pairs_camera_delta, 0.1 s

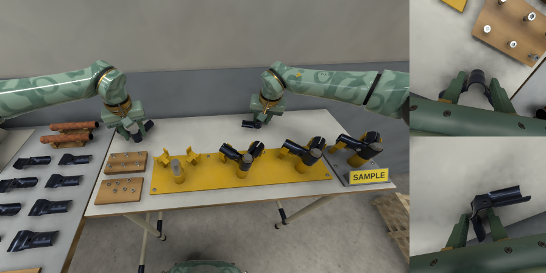R 224 -64 623, 10 47 88, -97 -16 20, 34. L -245 -7 549, 0 64 77, -94 26 -22, 46. Base. Head 0 50. Camera 452, 0 -64 -77

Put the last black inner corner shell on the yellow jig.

R: position x=+0 y=+0 z=+0 rotation rx=+0.0 ry=+0.3 rz=+0.4 grip=-8 | L: position x=+0 y=+1 z=+0 grip=-8 | base forward=+0 left=+0 turn_left=+0.0
